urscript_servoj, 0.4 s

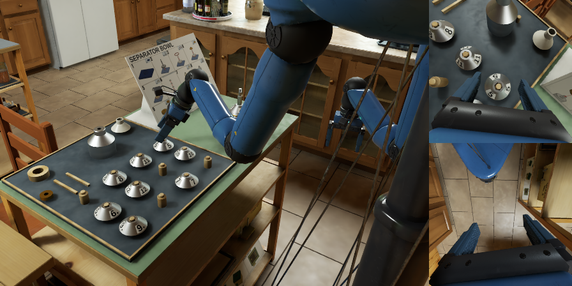R joints 17 -9 115 0 -107 31, 360 -302 879, -2 1 -100, 75 66 -1, 94. L joints -2 20 88 -31 -92 -119, 605 310 958, 24 50 -83, 90 -43 0, 82. Torso joints 750. Base. Camera -429 647 1579, 75 -40 -53, -45 -89 2
servoj([0.3008, -0.1500, 2.0016, 0.0014, -1.8730, 0.5459]) # right
rq_move(0) # right
servoj([-0.0354, 0.3455, 1.5280, -0.5325, -1.6083, -2.0780]) # left
rq_move(34) # left
set_torso([0.750])
set_base([0.000, 0.000, 0.0000])

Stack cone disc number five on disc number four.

servoj([-0.0367, 0.3323, 1.4663, -0.5326, -1.5441, -2.0390]) # left
set_base([0.000, 0.000, 0.0002])
